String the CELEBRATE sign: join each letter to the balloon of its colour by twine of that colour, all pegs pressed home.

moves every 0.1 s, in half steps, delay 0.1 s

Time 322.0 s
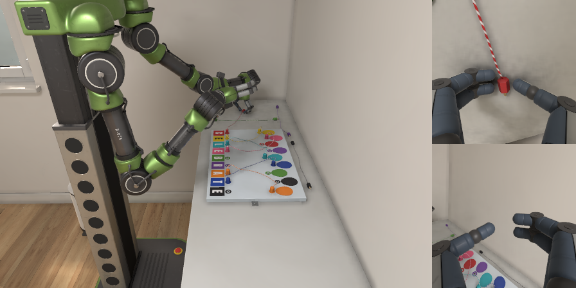C529 R530593528584487553547468418025t500478629i512521630m488521631e427651469 L537690683505600503427502568025t500521629i512479631m488479631e478621619

Lt500501501
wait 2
Lt500496501i500505500m500505500
hold
Lt500495500i500505500m500505500
Lt500495500i500505500m500505500
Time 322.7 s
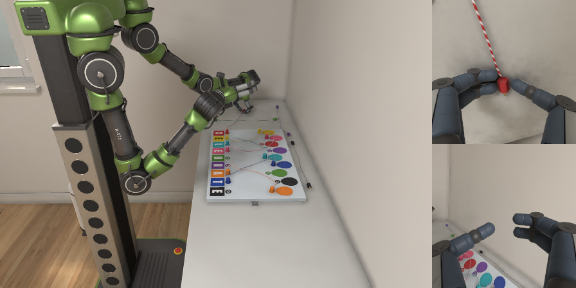C529 R530594528584487553547468418025t500478629i512521630m488521631e427651469 L537690683505600503427501568017t500517629i512484631m488484631e478621619

Lt500495500i500505500m500505500
Li500505500m500505500
Lt500501501i500505500m500500499
Li500506499m500500499
L496502498i500506499
Lt500501500i500506499
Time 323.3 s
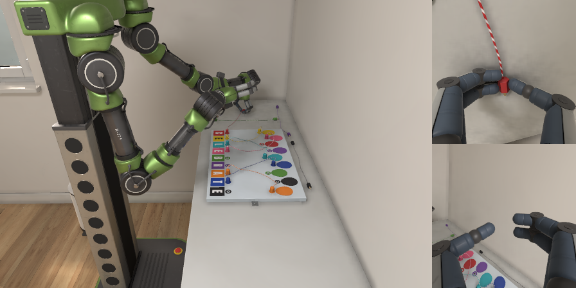C529 R530594528584487553547468418025t500478629i512521630m488521631e427651469 L537690683505600503427502568010t500515629i512489631m488486631e478621619

Lt500499500i500501499
Lt500497499i500502498m500502499
Lt500495498i500503498m500503499
Li500503498
L498496498
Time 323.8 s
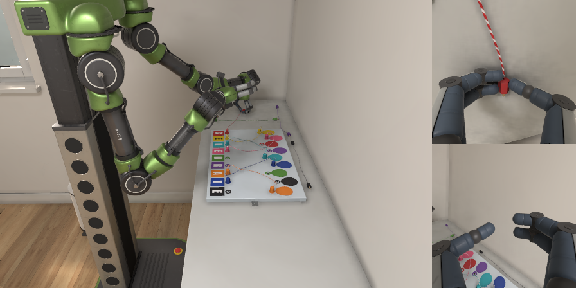C529 R530594528584487553547468418025t500478629i512521630m488521631e427651469 L537690683505600503427502568009t500514629i512491631m488486630e478621619

L498486496t500497499
L497478494498500498500
L495474492497496494500t500498499i500502499m500502499
L493472483493492485500
L490464475488486479500m500502499
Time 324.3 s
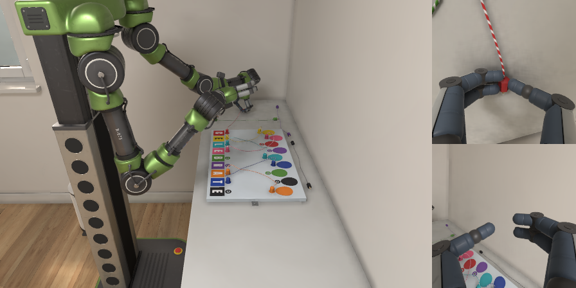C529 R530594528584487553547468418025t500478629i512521630m488521631e427651469 L537687682506600502426503567007t500514629i512491630m488487630e476623618

L489456461483484470500
L484450450479482466500
L485450440477480462500t500498499i500503499
L486454433475480460500t500497499
L490462429476480458500m500503499
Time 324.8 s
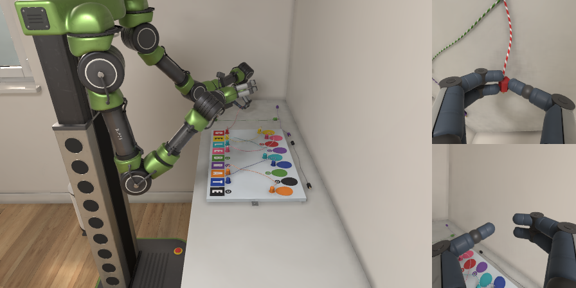C529 R530594528584487553547468418025t500478629i512521630m488521631e427651469 L536679674527596493422527557007t500514629i512491631m488487630e466632613

L493470425476480458500i500503498
L497476421475478460500
L499482418473478462500t500497498
L501484416471476463500
L502486412469476463500
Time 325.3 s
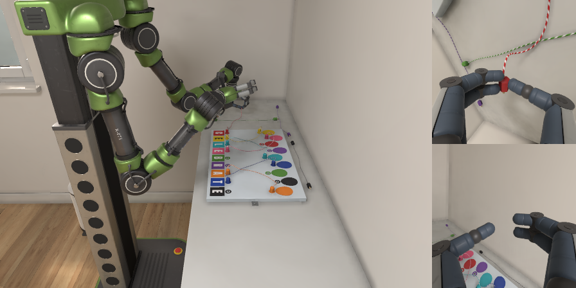C529 R530594528584487553547468418025t500478629i512521630m488521631e427651469 L536674659554583484426555539007t500513628i512492631m488488630e455641606

L502488408467474467500
L502488406465474469500
L503488402462474473500
L503488402462474477500
L505488400460476480500
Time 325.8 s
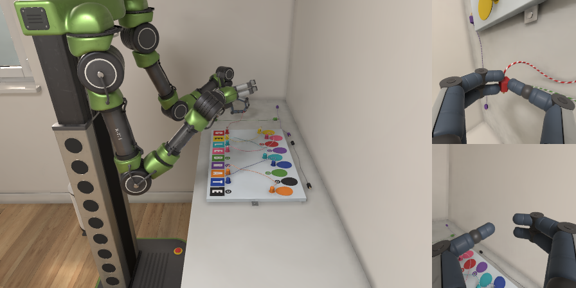C529 R530594528584487553547468418025t500478629i512521630m488521631e427651469 L537672643572567479435574514007t500513628i512492631m488488630e446646598

L505488400457476484500
L505488400455476488500
L505490402455476490500
L507488402453478492500
L509490402452478496500
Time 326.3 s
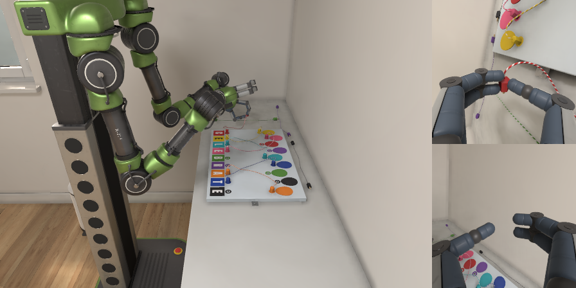C529 R530594528584487553547468418025t500478629i512521630m488521631e427651469 L539669622583551476444580478007t500513628i512492631m488488630e436650588

L508490404452480498500
L510492407452482500500
L512492409452482502500
L516494411451484504500
L518498413449484506500
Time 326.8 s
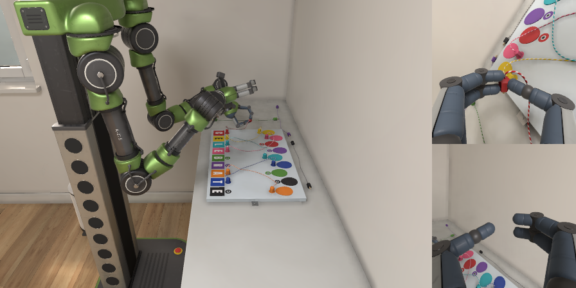C529 R530594528584487553547468418025t500478629i512521630m488521631e427651469 L541667604587542473450568447007t500513628i512492630m488488630e431651583

L519502417449484508500
L523508422449486510500
L527512426451486510500
L528516430451486510500
L530522434453486512500
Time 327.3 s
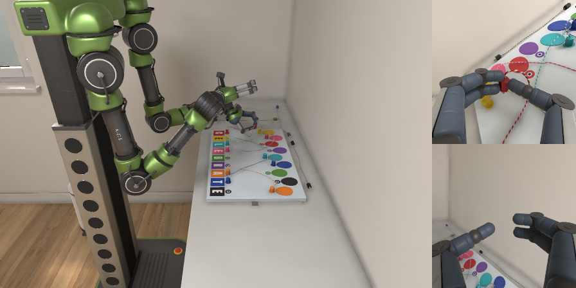C529 R530594528584487553547468418025t500478629i512521630m488521631e427651469 L546668588587537469454543423007t500513628i512492630m488488630e429651581

L529526442455486512500
L528528450457486512500
L524526460463488511500
L519522470471490510500
L512514479479494506500
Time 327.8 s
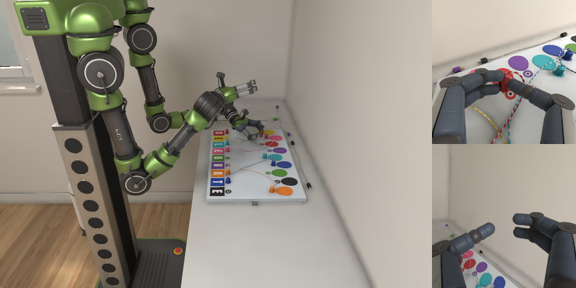C529 R530594528584487553547468418025t500478629i512521630m488521631e427651469 L552674578588535466459515410007t500513628i512492630m488488630e430651581

L505508486
hold
hold
hold
hold
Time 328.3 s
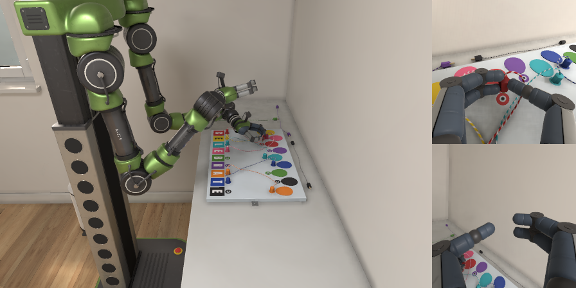C529 R530594528584487553547468418025t500478629i512521630m488521631e427651469 L553675576587534466461508408007t500513628i512492630m488488630e431651581

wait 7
L494508503502500500500
L490516505502502498500
L490520505
L496518502
L500514500
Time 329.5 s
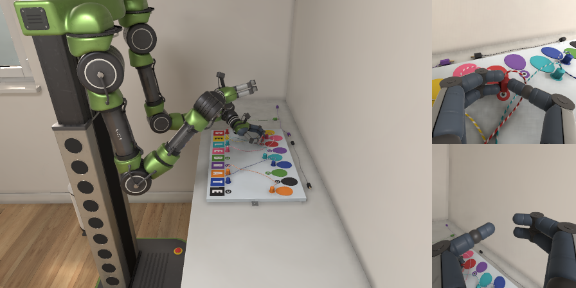C529 R530594528584487553547468418025t500478629i512521630m488521631e427651469 L552678576587534465460509409006t500513628i512492630m488488630e430651581

L504512498
L502508498
hold
hold
hold
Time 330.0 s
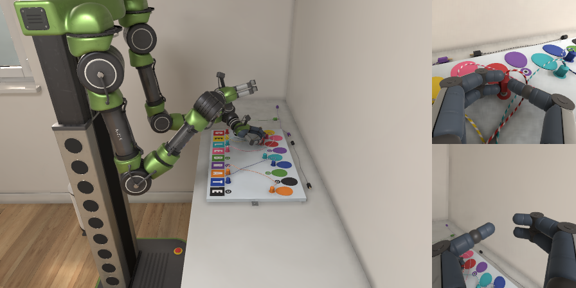C529 R530594528584487553547468418025t500478629i512521630m488521631e427651469 L553680576587534465460509409006t500513628i512492630m488488630e431651581

L496502502t500498500i500502499m500502499
L492504501
L490504503i500503499
L488504503t500497499
L490506503i500504498
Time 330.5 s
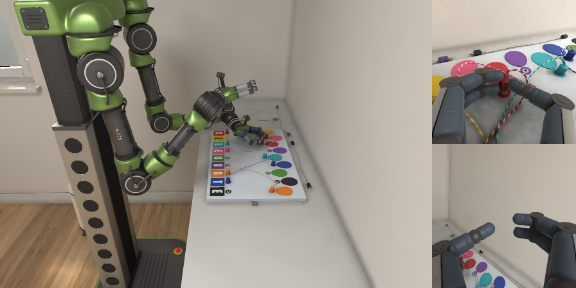C529 R530594528584487553547468418025t500478629i512521630m488521631e427651469 L552680576587534465460509409007t500514629i512491631m488488631e431651581

L490508503m500503498
L492510503
L492512501
L494512499
L496514500
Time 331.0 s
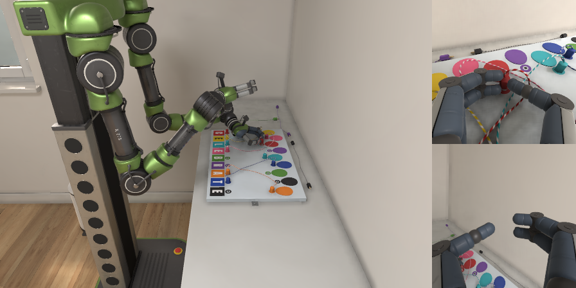C529 R530594528584487553547468418025t500478629i512521630m488521631e427651469 L551680577588533465460509409006t500513629i512490631m488489629e430651580

hold
hold
hold
L496504500m500501500
L498498500500500500500t500500499i500502498m500498500
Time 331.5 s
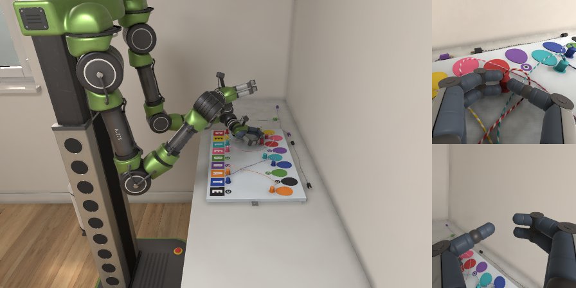C529 R530594528584487553547468418025t500478629i512521630m488521631e428651469 L551681577588533465460509409006t500513629i512490631m488490629e430651581

L496494500t500505500i500495499m500493501
L496488500502500500500t500508501i500490499m500490501
L497468494503500508500t500509501i500490500
L499450486506498519500t500505501m500495501
L501450470508498527500
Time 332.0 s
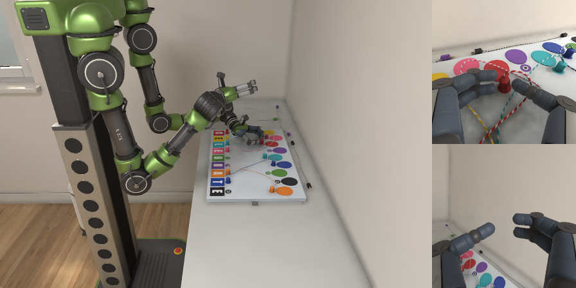C529 R530594528584487553547468418025t500478629i512521630m488521631e428651469 L551679577587536466460509409023t500521629i512481630m488481630e429651580

L504464458508498529500i500499500
L503490464506498523500
L504508476
L501524492
L500534500
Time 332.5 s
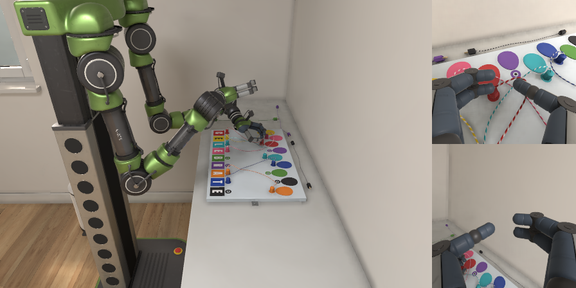C529 R530593528584487553547468418025t500478629i512521630m488521631e427651469 L552675572581550469460507409025t500522630i512479631m488479630e431651580

L502534500
L504532500
L504528502
L500528504m500499504
L494526503m500498505
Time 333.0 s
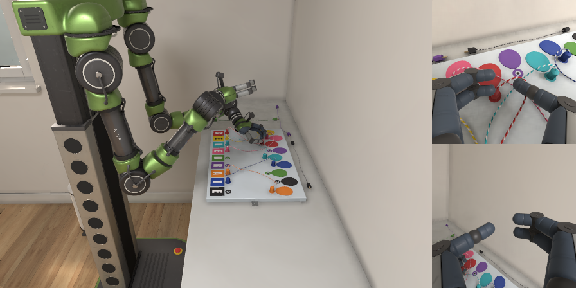C529 R530593528584487553547468418025t500478629i512521630m488521631e427651469 L553677572581549470460509409024t500522630i512479631m488481627e432651580

L488524499m500497506
L491516493m500498506
L493518489m500497506
L497518492
L500518496
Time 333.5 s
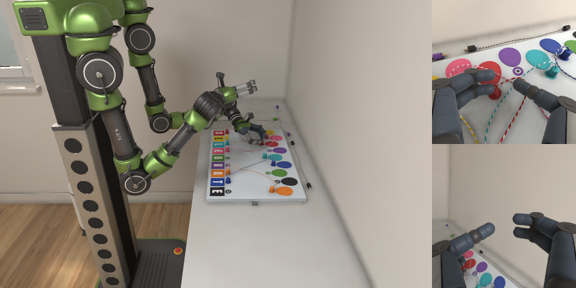C529 R530593528584487553547468418025t500478629i512521630m488521631e428651469 L552677572581550470460509409026t500522630i512479631m488478630e431651580

hold
hold
Lm500499505
Lm500499505
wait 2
L498508498498500502500
L496496500500500500500
L488490503
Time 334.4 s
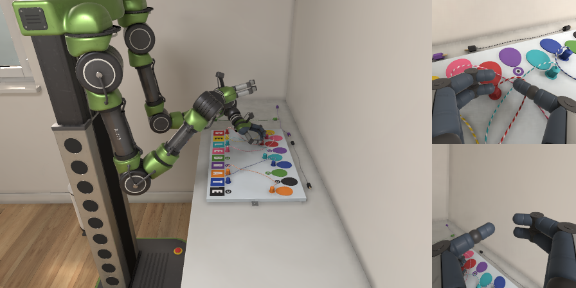C529 R530593528584487553547468418025t500478629i512521630m488521631e428651469 L552677572581550470461509408025t500522630i512479631m488479631e431651580

L479484506
L467474511m500499502
L460460517500502498500m500499500
L466452517509506493500m500501497
L477454516519512486500m500501496
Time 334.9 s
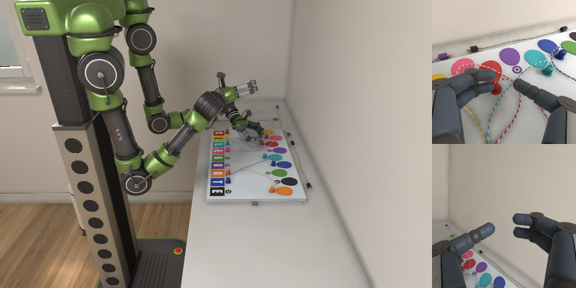C529 R530594528584487553547468418025t500478629i512521630m488521631e428651469 L547672574581550470460510409026t500522630i512479631m488478634e427651579

L490458517528516478500m500501497
L496460520534520475500
L502462524538522473500
L505464531540522473500
L509468535540522473500
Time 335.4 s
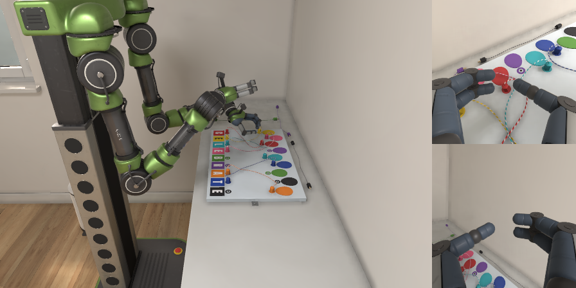C529 R530594528584487553547468418025t500478629i512521630m488521631e428651469 L546664578584544470453533418025t500522630i512479631m488479631e428651580

L513470539540522473500
L514476541540524473500
L516478544540524475500
L518484546542524476500
L520484546542524478500
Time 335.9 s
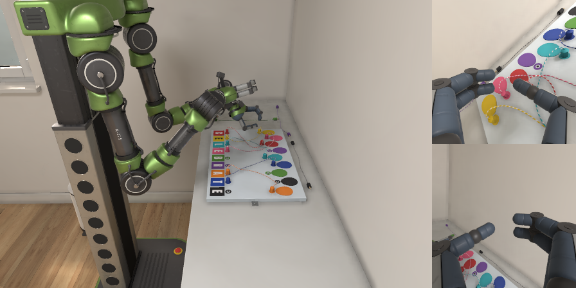C529 R530593528584487553547468418025t500478629i512521630m488521631e428651469 L549659586587537467450562439025t500522630i512479631m488479631e434651582

L520486546542526478500
L520486548542526480500
L522486548542526480500
L522486550542528482500
L522486548542528484500
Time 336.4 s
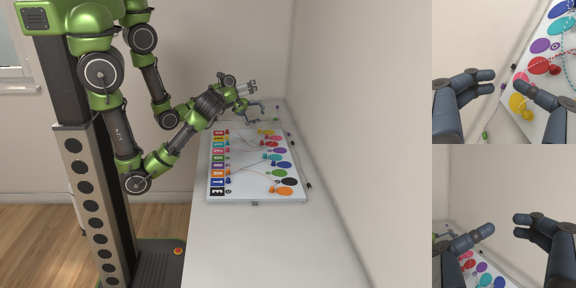C529 R530594528584487553547468418025t500478629i512521630m488521631e427651469 L553657595586534462453582468025t500522630i512479631m488479631e441649587

L522486550541530486500
L522488550543530488500
L524486550543532490500
L524486548543532492500
L524484548541532492500
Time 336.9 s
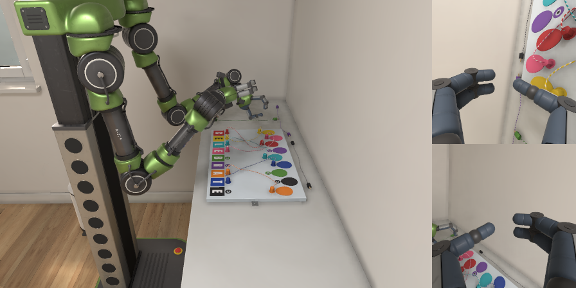C529 R530594528584487553547468418025t500478629i512521630m488521631e427651469 L558654605580538455458591502025t500522630i512479631m488479631e450646592

L522484548541532494500
L522482550541534496500
L522482550542534500500
L522482550542534502500
L522482548542534504500
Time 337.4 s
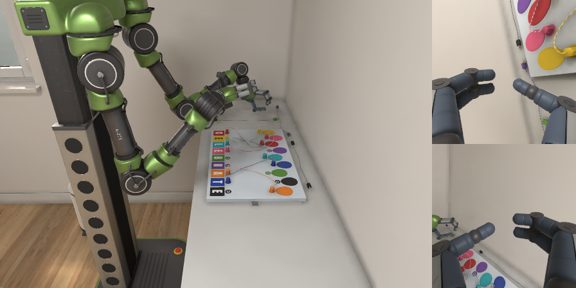C529 R530594528584487553547468418025t500478629i512521630m488521631e427651469 L562652615571549449465587536025t500522630i512479631m488479631e460641599

L524482548542534506500
L524482546540534505500
L522482546539534507500
L522482546539534509500
L522482546541534512500
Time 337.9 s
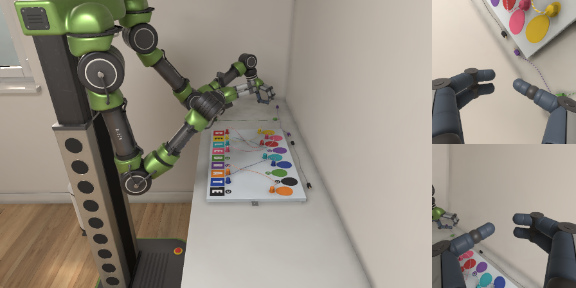C529 R530594528584487553547468418025t500478629i512521630m488521631e427651469 L567649625557565450475572565025t500522630i512479631m488479631e471633604

L522484546541534514500
L522486546541534514500
L520488544539534515500
L520490544539534515500
L520494544539532515500
